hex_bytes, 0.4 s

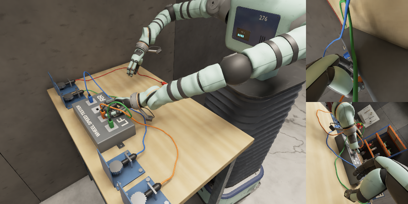R -110 445 807, -32 92 -20, -34 -31 -89, 34, tips 12 16 104, 18 63 106, 4 63 106. L -197 476 547, -79 27 -55, 57 -1 -82, 12, tips 8 -30 103, 18 -54 106, -1 -54 106. Base. Camera 546, -2 61 79, 100 3 0

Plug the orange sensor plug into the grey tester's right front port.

8087F57FA8067FF80D7BB8008008008008008008008008007D77E57E4800800800C767DC8B18408037538317DD78481F800800800
